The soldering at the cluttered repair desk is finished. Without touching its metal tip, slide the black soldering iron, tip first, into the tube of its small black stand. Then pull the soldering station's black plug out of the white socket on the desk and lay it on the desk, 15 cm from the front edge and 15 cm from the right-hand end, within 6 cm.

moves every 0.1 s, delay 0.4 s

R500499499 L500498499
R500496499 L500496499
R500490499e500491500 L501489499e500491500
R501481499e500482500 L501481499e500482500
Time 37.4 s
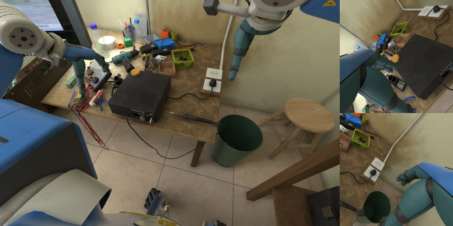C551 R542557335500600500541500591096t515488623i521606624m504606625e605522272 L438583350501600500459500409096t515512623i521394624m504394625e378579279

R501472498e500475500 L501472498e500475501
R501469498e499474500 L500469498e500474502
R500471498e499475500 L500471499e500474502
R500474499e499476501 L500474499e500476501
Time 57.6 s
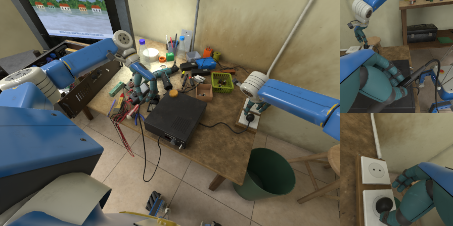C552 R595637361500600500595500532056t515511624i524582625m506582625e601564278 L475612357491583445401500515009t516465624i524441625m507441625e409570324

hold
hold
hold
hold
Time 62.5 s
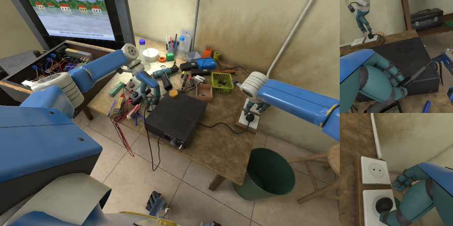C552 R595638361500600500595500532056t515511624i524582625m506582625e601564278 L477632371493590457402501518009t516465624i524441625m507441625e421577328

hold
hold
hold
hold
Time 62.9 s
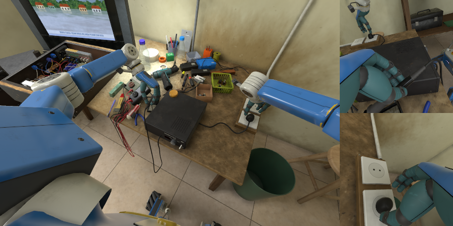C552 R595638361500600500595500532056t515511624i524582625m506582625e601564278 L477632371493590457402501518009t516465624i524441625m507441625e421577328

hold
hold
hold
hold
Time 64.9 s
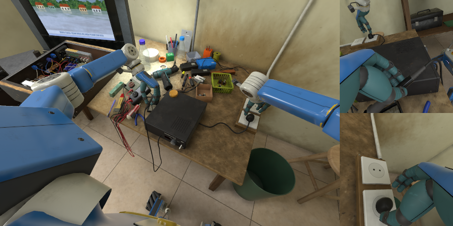C552 R595638361500600500595500532056t515511624i524582625m506582625e601564278 L477632371493590457402501518009t516465624i524441625m507441625e421577328

Rt500511499i500495499m500495499 Lt500495499i500503499m500503499
Rt500503500i500499500m500499500 Lt500501500i500499500m500499500
Rt501514499i500493500m500493499 Lt500503500i499496500m500497500
Rt500497500i500500501m500500501 Lt500504500i500494500m500495500
Lt500514500i500485500m500485500
Rt499492501i500502500 Lt500512500i500488500m500487500
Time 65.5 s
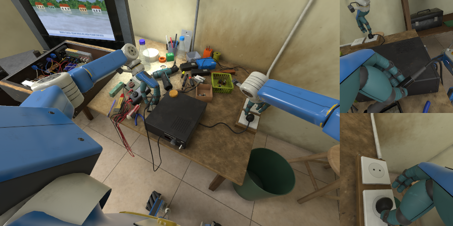C552 R595638361500600500595500532047t515518624i524579625m506580625e601564278 L477632371493590457402501518012t515467625i524440626m507440626e421577328

Rm500501500 Lm500492500
hold
hold
hold
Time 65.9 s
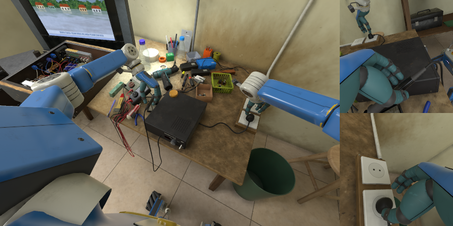C552 R595638361500600500595500532048t515516624i524579626m506579626e601564278 L477632371493590457402501518035t515478625i524428626m507428626e421577328

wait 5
R501500498 L500496498
R502505496 L500489498
R503511494 L500479498
R502515495 L500468496
R501517496 L500460492
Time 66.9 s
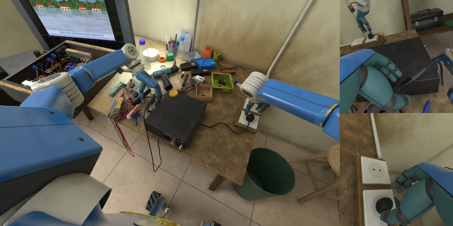C552 R595638361500600500595500532051t515514625i524579626m506580626e601564278 L477632371493590457402501518040t515481624i524425626m507426626e421577328

R500515498 L499455485
R500511499 L498456482
R501507499 L498465483e484486495
R501505499 L498476488e490489497
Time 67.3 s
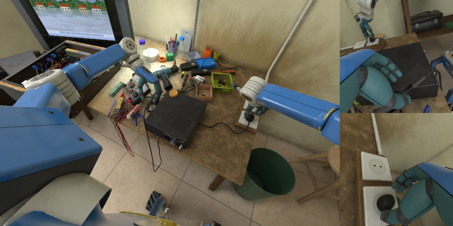C552 R596643360500600500595500532051t515514625i524579626m506580626e600567277 L476622370493590457402501518040t515481624i524425626m507426626e417573328

L500488493e496495499
Le500498501
hold
hold
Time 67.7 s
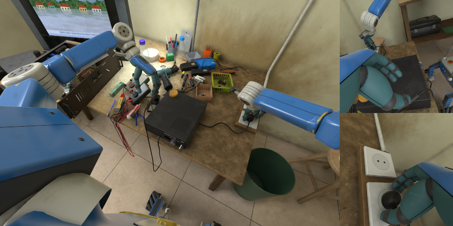C552 R596647360500600500595500532050t515514625i524579626m506579625e599569278 L476608365493590457402501519040t515481624i524425626m507426626e410567326

Rt500502500i500499500m500499500
Rt500513500i500488500m500488500
hold
Rt500512500i500487500m500488500
Rt500511500i500494500
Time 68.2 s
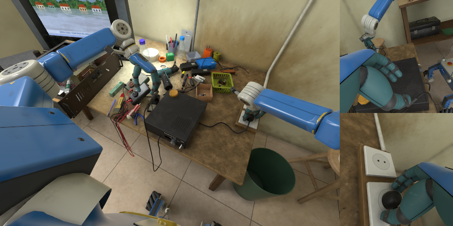C552 R596647360500600500595500532050t515514625i524579625m506579625e599569278 L476607364493590457402501518040t515481624i524425626m507426626e410566326

Rt501508498i499495499m500497499
R500501498t502523492i498489496m500491495
Rt504535485i498482493m499484492
Rt504538484i498481493m499483492
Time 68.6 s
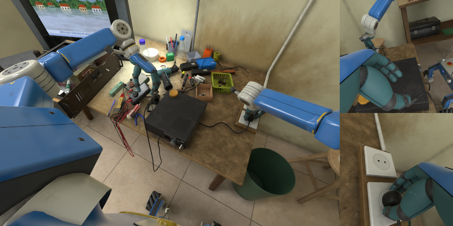C552 R596647360500600500595500532030t515523625i524568626m506568626e599569278 L476607364493590457402501519040t515481624i524425626m507426626e410567326

R500498499t504538484i497479493m499482493 L500498499
R500494499
R500489499
R501485499
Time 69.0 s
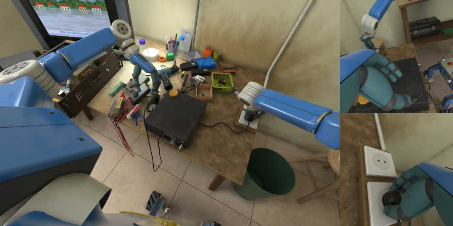C552 R596647360500600500595500532026t515526624i525567625m506566625e599569277 L476607364493590457402501519040t515481624i524425626m507426626e410567326

R501478499
R500470499
R500467499
R500478498
R501488499
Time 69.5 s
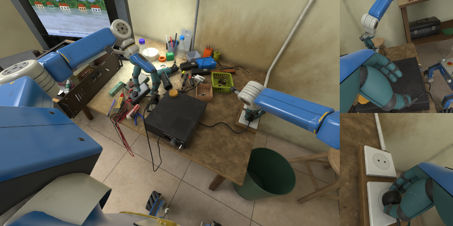C552 R595646359499600499595501532026t515526624i524568626m506567625e600567276 L475607364493590457402501519040t515481624i524425626m507426626e409566324

hold
hold
hold
hold
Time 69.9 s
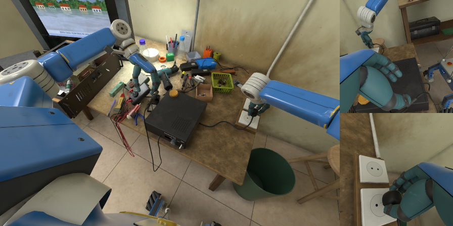C552 R596636360500600500595500532026t515526624i524567626m506566625e603562277 L476607364493590457402501518040t515481624i524425626m507426626e409566325

hold
hold
R501499498
hold
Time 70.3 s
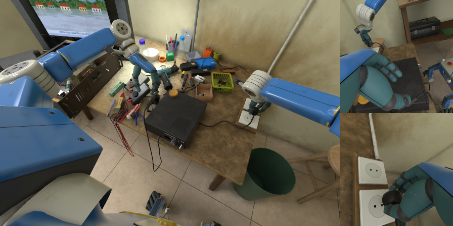C552 R596635360500600500595500532026t515526624i524567626m506566625e602562277 L476607364493590457402501518040t515481624i524425626m507426626e409566325

R502499498
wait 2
R500498499
Rt505536485i497480493m500483492
Rt504533487i498482494m500485493e497490504
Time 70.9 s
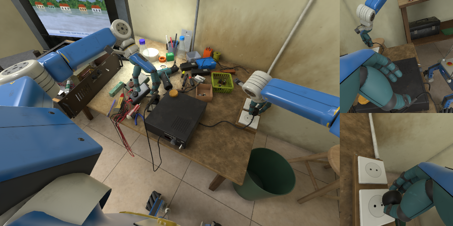C552 R596636360500600500595500532026t515526624i524567626m506566625e603562276 L476607364493590457402501519040t515481624i524425626m507426626e409566325

Rt504531489i498483495m500486494e495481508
Rt503530489i498484495e492473511
Rt503529490m499487495e491473510
Rt503528490i497485495e488472511
Re487476511
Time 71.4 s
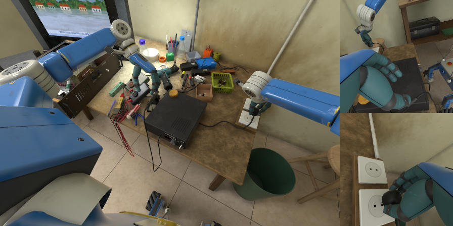C552 R596636360500600500595500532026t515525624i525567626m506566625e602559278 L476607364493590457402501518040t515481624i524425626m507426626e409567325

R500498499t502527491m500488495e484476510 Le502501501
Ri498485496e483478510
R499497498501499501500e488482507
R497497496501496503500e498488501
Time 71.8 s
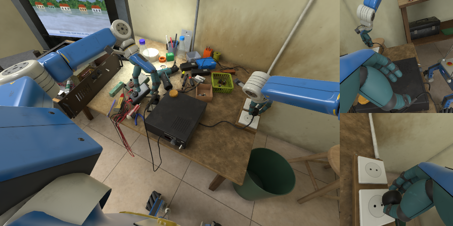C552 R596636360500600500595500532026t515525624i525568626m506566625e600550280 L476607364493590457402501519040t515481624i524425626m507426626e409567325

R493498493502492506500
R490497491504488508500
R486497489505486510500
R484497488506485511500
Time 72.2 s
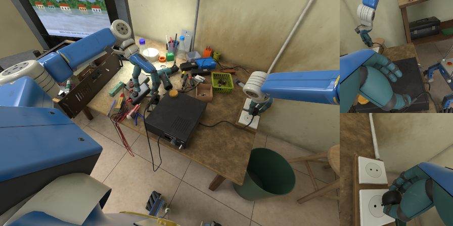C552 R595636359498600501594501534027t515525624i525568626m506566625e595540283 L476607364493590457402501519040t515481624i524425626m507426626e410567325

R483498488506484512500
R484498488506484512500
R484499487505484512500
R482501486505484512500
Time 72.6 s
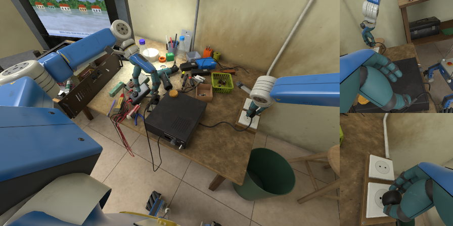C552 R590635356486599505586510550027t515525624i525567626m506566625e602536278 L476607364493590457402501518040t515481624i524425626m507426626e409567325

R480503486505484512500
R479504485506484512500
R479505484506484512500
R479506484506484511500
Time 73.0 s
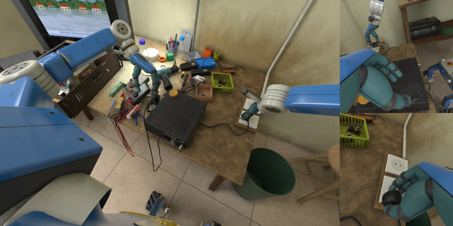C552 R582635352469595507571518568027t515525624i525567626m506566625e610535271 L476607364493590457402501518040t515481624i524425626m507426626e409567325

R479506484506484511500
R479506484505484512500
R479506484505484512500
R479506485506484512500
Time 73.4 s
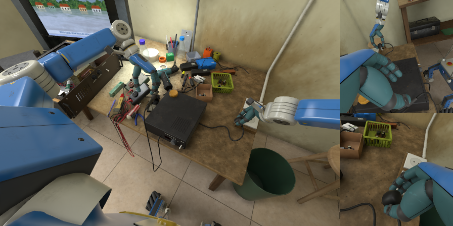C552 R573638346453588506551521583027t515525624i525567626m506567625e616539265 L476607364493590457402501518040t515481624i524425626m507426626e409567325

R479506484506485512500
R478507484505485512500
R479508483505484512500t504526491
R480510482506484511500
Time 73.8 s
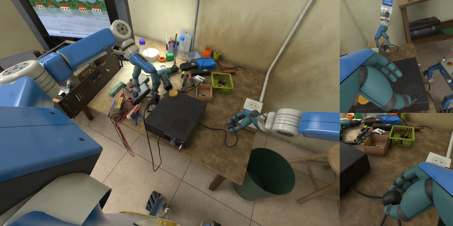C552 R564640340440580501528521594027t514525624i525567626m506567625e618543262 L476607364493590457402501518040t515481624i524425626m507426626e409567325

R482512480506484512500e497520504 Le502502501
R482514479506484512500
R487513484505486511500
R492511494504489508500
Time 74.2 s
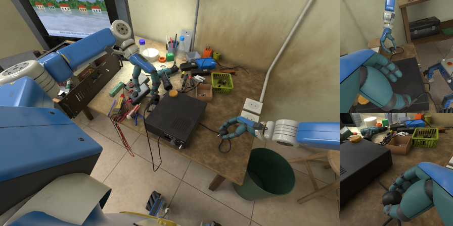C552 R556643334429570492505516599027t515525624i525567626m506566625e617546264 L476607364493590457402501518040t515481624i524425626m507426626e409567325

R500508507502493505500
R507505517501496502500
R510503521
R510503520
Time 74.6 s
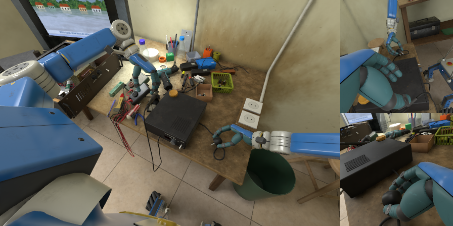C552 R550648328422560482484508598027t515525624i525568626m506566625e614555266 L475607364493590457402501519040t515481624i524425626m507426626e409567325

R507502513t501526491i497485495m500489496
hold
hold
hold
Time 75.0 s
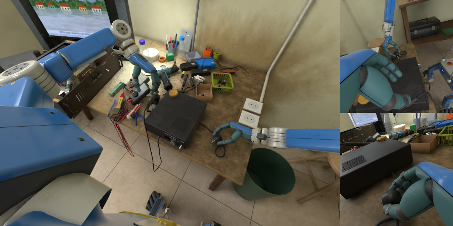C552 R553650334422559480480508598026t517525624i525568626m506566625e610558271 L476607364493590457402501519040t515481624i524425626m507426626e409567325

Rt500519495i498489497m500492498
Rt500506499i499497499m500498499
Rt500499500i500501500m500501500
Rt500497500i500503500m500503500
Rt499495500i500505500m500505500
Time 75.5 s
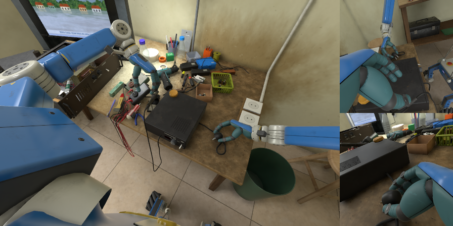C552 R554651336422559480481508598027t517525624i524568626m506566625e608559273 L476607364493590457402501519040t515481624i524425626m507426626e409567325

Rt498491500i500509500m500511500
Ri500506500
Rt498497500m501505500
hold
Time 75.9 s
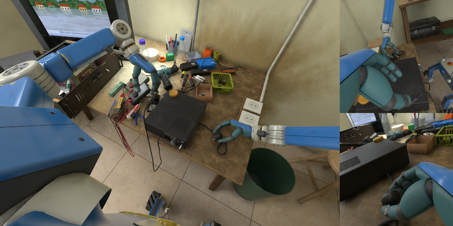C552 R554651336422559480481508598034t517521625i524571626m506569625e608559273 L476607364493590457402501518040t515481624i524425626m507426626e409567325

hold
hold
hold
R501497500
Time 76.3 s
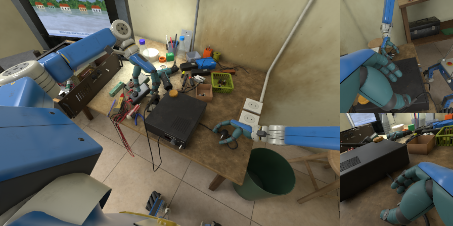C552 R554651336422559480481507598047t516515625i524577626m506578625e608559273 L476607364493590457402501519040t515481624i524425626m507426626e409567325

R504492500
R508484501
R511475502
R513466503
R514457502
R512453501
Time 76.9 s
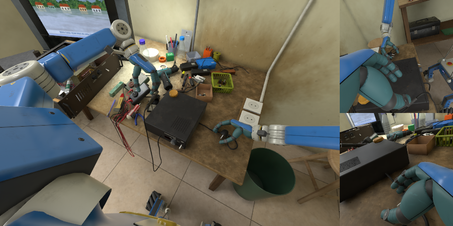C552 R555650337422559480481507598047t515516625i524577626m507578625e609557272 L476607364493590457402501519040t515481624i524425626m507426626e409567325

R509459501
R506471501
R504485500
hold
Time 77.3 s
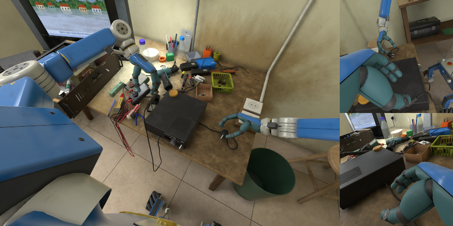C552 R560636338422559480481507598047t515516625i524577626m507578625e612544270 L476607364493590457402501519040t515481624i524425626m507426626e409567325

hold
hold
hold
hold
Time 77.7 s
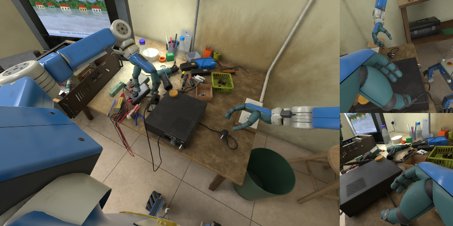C552 R562626339422559480481507598047t515516625i524577626m507578625e612538269 L476607364493590457402501518040t515481624i524425626m507426626e410567325

hold
hold
hold
hold
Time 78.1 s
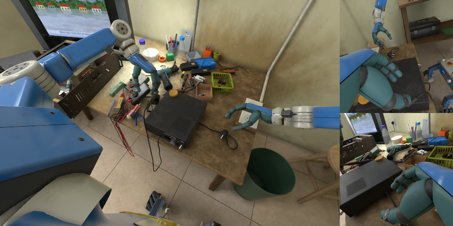C552 R562626338422559480481507598047t515516625i524577626m507578625e612539269 L476607364493590457402501519040t515481624i524425626m507426626e409567325

hold
hold
hold
hold
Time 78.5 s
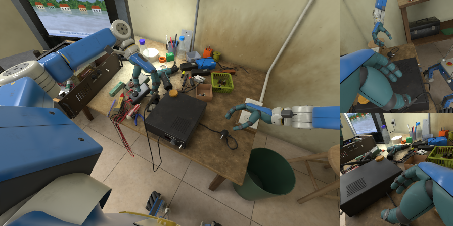C552 R562627338422559480481507598047t515516625i524577626m507578625e612539269 L476607364493590457402501519040t515481624i524425626m507426626e409567325

done
